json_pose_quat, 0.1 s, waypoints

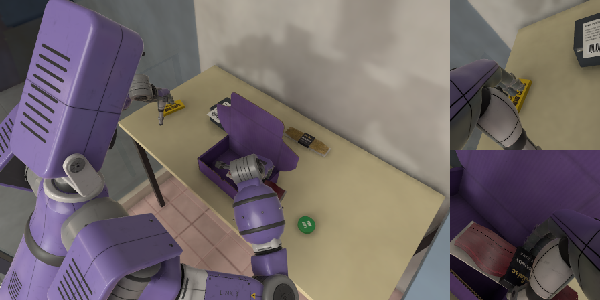R 504 -106 127, 0 0 -100, 96 28 0, 49, tips 15 13 125, 21 77 125, 4 77 125, -13 77 121. L 471 341 151, 0 0 -100, -82 -57 0, 96, tips 15 12 123, 21 -106 124, 4 -106 125, -13 -107 122. Base. Camera 102 -414 893, 42 47 -77, 73 -68 -2
{"right": {"position": [0.504, -0.106, 0.127], "rotation": [0.001, 0.600, 0.800, -0.001], "gripper": 0.049, "thumb": [0.015, 0.013, 0.125], "index": [0.021, 0.077, 0.125], "middle": [0.004, 0.077, 0.125], "ring": [-0.013, 0.077, 0.121]}, "left": {"position": [0.471, 0.341, 0.151], "rotation": [0.001, -0.886, 0.463, 0.002], "gripper": 0.096, "thumb": [0.015, 0.012, 0.123], "index": [0.021, -0.106, 0.124], "middle": [0.004, -0.106, 0.125], "ring": [-0.013, -0.107, 0.122]}, "base": [0.000, 0.000, 0.000]}

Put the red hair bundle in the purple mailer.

{"right": {"position": [0.519, -0.029, 0.127], "rotation": [0.000, 0.663, 0.749, -0.002], "gripper": 0.034, "thumb": [0.015, 0.040, 0.120], "index": [0.020, 0.062, 0.122], "middle": [0.004, 0.068, 0.123], "ring": [-0.013, 0.074, 0.121]}, "left": {"position": [0.470, 0.341, 0.151], "rotation": [0.000, -0.886, 0.463, 0.002]}, "base": [-0.001, 0.000, 0.001]}
